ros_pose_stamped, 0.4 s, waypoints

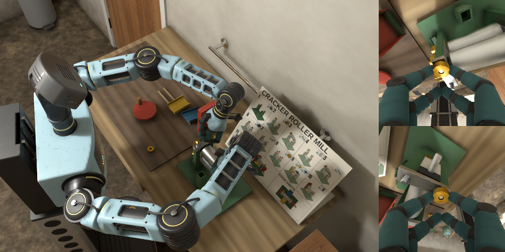R 485 -147 1014, -26 22 -94, -63 -78 0, 20, tips 18 -19 130, 19 17 130, -19 7 127, -19 -7 127. L 483 -5 1014, -35 1 -94, -5 -100 1, 20, tips 19 17 131, 19 -19 131, -19 -6 127, -19 7 127. Base. Camera 243 -688 2119, 15 55 -82, 96 -26 -1
right_pose: {position: {x: 0.4854, y: -0.1467, z: 1.0145}, orientation: {x: -0.929, y: 0.329, z: 0.162, w: 0.059}}
right_gripper: {position: 0.0197}
right_thumb: {thumb_x: 0.0180, thumb_y: -0.0189, thumb_z: 0.1304}
right_index: {index_x: 0.0186, index_y: 0.0170, index_z: 0.1303}
right_middle: {middle_x: -0.0186, middle_y: 0.0067, middle_z: 0.1269}
right_ring: {ring_x: -0.0186, ring_y: -0.0066, ring_z: 0.1269}
left_pose: {position: {x: 0.4834, y: -0.0051, z: 1.0137}, orientation: {x: 0.984, y: -0.024, z: -0.176, w: 0.000}}
left_gripper: {position: 0.0197}
left_thumb: {thumb_x: 0.0188, thumb_y: 0.0169, thumb_z: 0.1308}
left_index: {index_x: 0.0186, index_y: -0.0190, index_z: 0.1311}
left_middle: {middle_x: -0.0186, middle_y: -0.0063, middle_z: 0.1266}
left_ring: {ring_x: -0.0186, ring_y: 0.0067, ring_z: 0.1269}
base: {forward: 0.0000, left: 0.0000, turn_left: 0.000}

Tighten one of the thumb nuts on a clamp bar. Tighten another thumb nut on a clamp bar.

right_pose: {position: {x: 0.4990, y: -0.1422, z: 1.0145}, orientation: {x: -0.677, y: 0.715, z: 0.117, w: 0.128}}
right_gripper: {position: 0.0051}
right_thumb: {thumb_x: 0.0183, thumb_y: -0.0087, thumb_z: 0.1271}
right_index: {index_x: 0.0186, index_y: 0.0032, index_z: 0.1250}
right_middle: {middle_x: -0.0186, middle_y: 0.0040, middle_z: 0.1259}
right_ring: {ring_x: -0.0186, ring_y: -0.0039, ring_z: 0.1259}
left_pose: {position: {x: 0.4909, y: 0.0073, z: 1.0137}, orientation: {x: 0.865, y: -0.470, z: -0.152, w: -0.083}}
left_gripper: {position: 0.0054}
left_thumb: {thumb_x: 0.0188, thumb_y: 0.0060, thumb_z: 0.1266}
left_index: {index_x: 0.0186, index_y: -0.0011, index_z: 0.1241}
left_middle: {middle_x: -0.0186, middle_y: -0.0027, middle_z: 0.1250}
left_ring: {ring_x: -0.0186, ring_y: 0.0034, ring_z: 0.1252}
base: {forward: 0.0000, left: -0.0005, turn_left: -0.001}
